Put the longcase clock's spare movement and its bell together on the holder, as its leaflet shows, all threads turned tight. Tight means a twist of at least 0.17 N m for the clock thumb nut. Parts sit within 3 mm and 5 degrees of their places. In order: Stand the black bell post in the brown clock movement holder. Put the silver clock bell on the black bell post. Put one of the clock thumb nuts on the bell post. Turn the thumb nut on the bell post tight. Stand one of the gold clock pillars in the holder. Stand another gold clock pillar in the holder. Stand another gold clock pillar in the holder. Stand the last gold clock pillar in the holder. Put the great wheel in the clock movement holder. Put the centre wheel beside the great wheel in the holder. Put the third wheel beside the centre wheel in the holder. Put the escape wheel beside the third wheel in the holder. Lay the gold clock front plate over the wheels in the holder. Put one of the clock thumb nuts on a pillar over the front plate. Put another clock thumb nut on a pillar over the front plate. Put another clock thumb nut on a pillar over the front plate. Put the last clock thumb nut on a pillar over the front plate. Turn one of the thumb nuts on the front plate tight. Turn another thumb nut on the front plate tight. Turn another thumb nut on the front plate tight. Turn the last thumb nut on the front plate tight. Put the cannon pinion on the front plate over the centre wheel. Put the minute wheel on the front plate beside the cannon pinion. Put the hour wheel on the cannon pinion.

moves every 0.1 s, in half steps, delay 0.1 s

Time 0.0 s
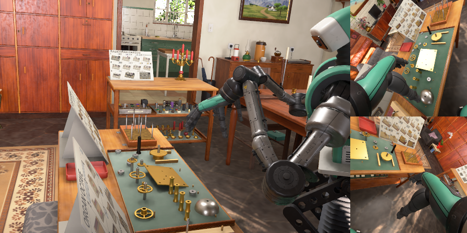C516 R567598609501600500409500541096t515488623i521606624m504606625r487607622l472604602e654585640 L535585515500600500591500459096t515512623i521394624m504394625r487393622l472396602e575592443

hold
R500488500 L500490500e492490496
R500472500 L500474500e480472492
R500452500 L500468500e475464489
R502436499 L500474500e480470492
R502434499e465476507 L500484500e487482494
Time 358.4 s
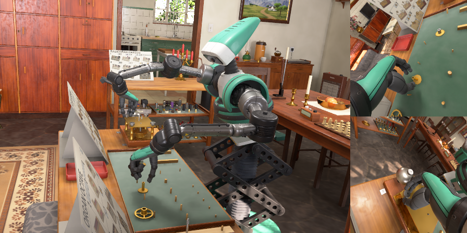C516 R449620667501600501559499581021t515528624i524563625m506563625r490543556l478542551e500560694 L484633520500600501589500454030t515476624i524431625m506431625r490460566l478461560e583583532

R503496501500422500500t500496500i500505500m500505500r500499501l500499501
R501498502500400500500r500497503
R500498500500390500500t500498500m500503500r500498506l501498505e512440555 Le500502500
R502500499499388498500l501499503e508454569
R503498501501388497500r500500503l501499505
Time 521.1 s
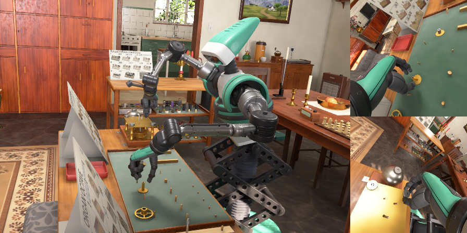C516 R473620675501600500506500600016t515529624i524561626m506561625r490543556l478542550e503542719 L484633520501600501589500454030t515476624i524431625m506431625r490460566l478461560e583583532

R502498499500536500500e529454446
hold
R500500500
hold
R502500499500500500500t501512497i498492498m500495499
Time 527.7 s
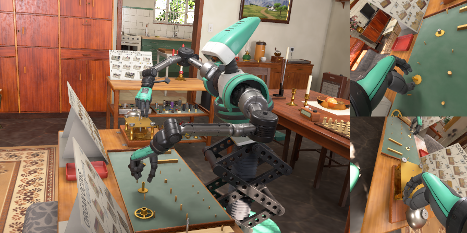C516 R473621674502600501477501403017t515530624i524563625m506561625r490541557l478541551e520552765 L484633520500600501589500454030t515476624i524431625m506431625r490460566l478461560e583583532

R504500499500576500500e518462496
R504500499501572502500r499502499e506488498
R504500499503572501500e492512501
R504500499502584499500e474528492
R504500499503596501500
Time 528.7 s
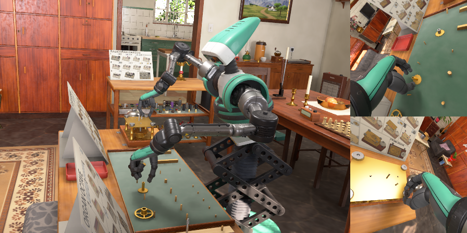C516 R473621674502600499404502529017t515530624i524563625m506561625r490543556l478541551e511545750 L484633520500600501589500454030t515476624i524431625m506431625r490460566l478461560e583583532

R501500497504610501500e467486399
R501500497504610499500
R501498497502610499500e477508423
R500500500502608499500e488498430
R500500500502606499500e498486435
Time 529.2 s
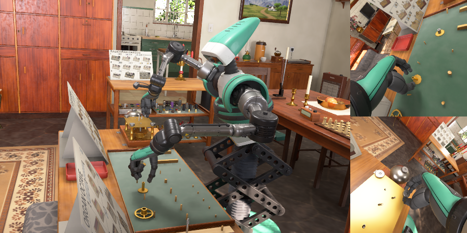C516 R473621674501600500471501596017t515530624i524563625m506561625r490543556l478541551e503543727 L484633520500600501589500454030t515476624i524431625m506431625r490460566l478461560e583583532

R502498499502590499500e502484442
R502500499502568499500e520460439
R500498500502538499500e522460451
hold
R500498500500502500500
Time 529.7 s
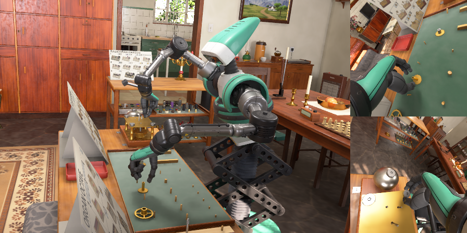C516 R473621674501600501531499595017t514530624i524562625m506561625r490543556l478541551e506536711 L484633520500600501589500454030t515476624i524431625m506431625r490460566l478461560e583583532

hold
Rt503512497i499493498m500495499
Rt501504499i500498499m500498499
Rt500499500i500501500m500500499
Rt500499500i499501500m500501500
R501500502500496500500t501498500i499502500m500502500
R500498500500478500500t501498500i500502500m500502500
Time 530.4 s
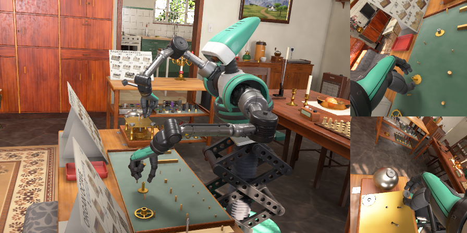C516 R473621674501600501530499596021t514527624i524564625m506563625r490543556l478541551e506536712 L484633520500600501589500454030t515476624i524431625m506431625r490460566l478461560e583583532

R502498499500454500500t501496500i500504500m500504500e504494518
R503498501500428500500t500497500i500504500m500504500r500499501l500499501
R501500502497410499500t500499500m500504500r500498504l500499504
R500498500500400500500l501497504
R500498500500398500500i500501500r500499506l501499505e510498568
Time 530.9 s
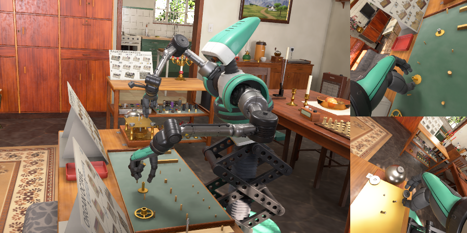C516 R473621674502600500474500597029t514524624i524568625m506568625r490541558l478540553e507534717 L484633520500600501589500454030t515476624i524431625m506431625r490460566l478461560e583583532

R502500499500398500500
R501502502498400501500r500500504l500500503e508524596
R501498502498398501500
R503500501497398499500r500500502l500500502e523540608
R502500499500398500500
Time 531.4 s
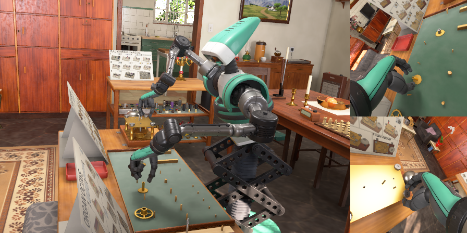C516 R473620674502600501407501538029t514525624i524569625m506569625r490541564l478539558e511536738 L484633520500600501589500454030t515476624i524431625m506431625r490460566l478461560e583583532

R500500500498400501500l501500501e536556604
R501500502498400501500r500499501e539570601
R501502502497400499500
R499500503497406499500
R497500503497412499500
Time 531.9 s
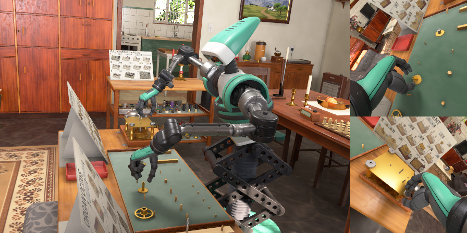C516 R474621674501600501418502443029t514525624i524569625m506569625r490540566l479539559e521552765 L484633520500600501589500454030t515476624i524431625m506431625r490460566l478461560e583583532

R498500501497416499500
R498500501497418499500e499546517
R498500501497422499500e487564506
R498502501497430497500
R500500500497444497500
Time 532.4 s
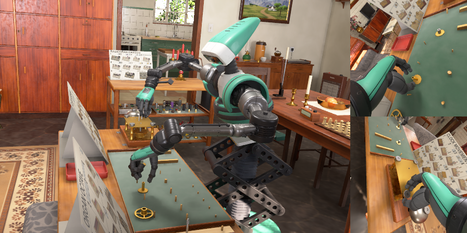C516 R473621674500600501469501405029t514525624i524569625m506568625r490540566l479539559e521561769 L484633520500600501589500454030t515476624i524431625m506431625r490460566l478461560e583583532

R501498497497466499500m501503501
hold
Rm501504501
Rm501504501
R500502500t501503500i500497500m500498501
R500504500t501504500i500496500m500496500
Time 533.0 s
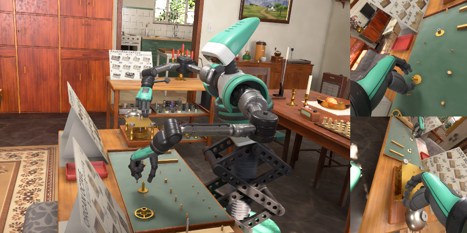C516 R474620674501600500489500401029t514525624i524569625m507569625r490540566l479539559e519565767 L484633520500600501589500454030t515476624i524431625m506431625r490460566l478461560e583583532

R499506503502500499500t500504500i500496500m499495500
Rt500499500i500496500m500494500
Ri500496500m500495500
Ri500495500m500500499
Ri500499500m500498499
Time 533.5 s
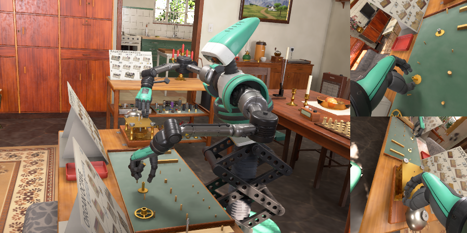C516 R473621674501600501489501401022t515526624i524563625m507563626r490540566l479539559e518565767 L484633520500600501589500454030t515476624i524431625m506431625r490460566l478461560e583583532

Rt501508499i499497499m499495498r500500499
Rt502520495i498491497m499489496r500500497l500500498
R501500502500504500500t503531488i498485494m499483493
R503500501500518500500t503530488i498484494r500500497l501500497
R502500499500532500500t502523491i498488495m500487494r500500497l501501497
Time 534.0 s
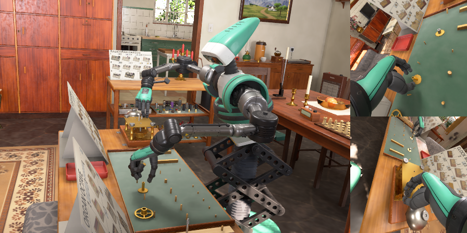C516 R473621674501600501487501401016t516530624i524561625m506562625r490540563l479539558e518565767 L484633520500600501589500454030t515476624i524431625m506431625r490460566l478461560e583583532

R502498499500540500500t502522492i497489496r500500497
R504498499500542500500t503526490i497487495m499485493r500500497l500500498
R504500499500542500500t505530488i497486495m498483492r500501497l500500498
R502500499500542500500t508533485i497485494m498481490l500501498
R502498499500542500500r500501498l500501498
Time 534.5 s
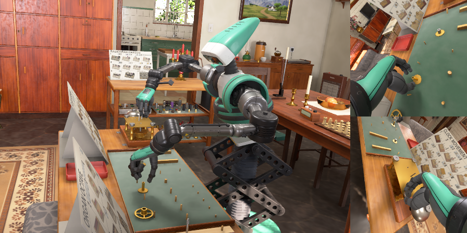C516 R474621674502600500450501413015t509531623i523559624m504562625r490540559l479540553e522563770 L484633520500600501589500454030t515476624i524431625m506431625r490460566l478461560e583583532

R502498499500542500500t512532485i498486494r500501498l500501498
R501498497500542500500m502481491
R501498497502542499500e490482489
R503498495502542499500t513531486i497486494r500501499l500501499
R504498494502542499500
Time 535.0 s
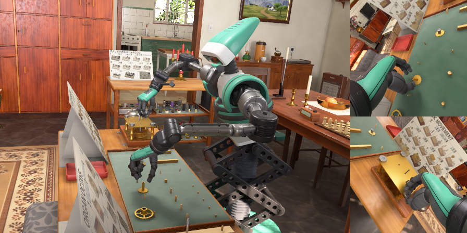C516 R474621674501600500424501435013t508532622i525559624m505562625r490541557l478541551e521561769 L484633521500600501589500454030t515476624i524431625m506431625r490460566l478461560e583583532

R504498494500544500500t516531486m500480490r499502499
R503498495500540500500
R503498495500524500500t519532486
hold
Rt520532485i496486494m506483491
